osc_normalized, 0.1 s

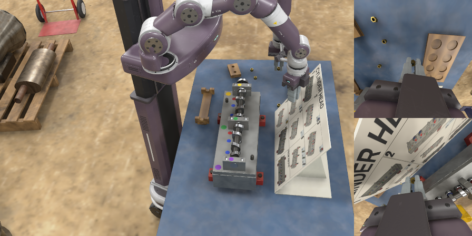R 489 24 197, 0 1 -100, -27 -96 -1, 12. L 338 304 95, 0 0 -100, 97 23 0, 12. Base. Camera 769 -1077 1196, -43 58 -69, 86 50 -12

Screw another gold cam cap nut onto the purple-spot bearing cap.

[0.055, -0.080, 0.023, -0.005, 0.002, 0.237, 1.00, 0.015, -0.130, 0.056, 0.000, 0.000, 0.000, 1.00, 0.000, 0.000, 0.000]
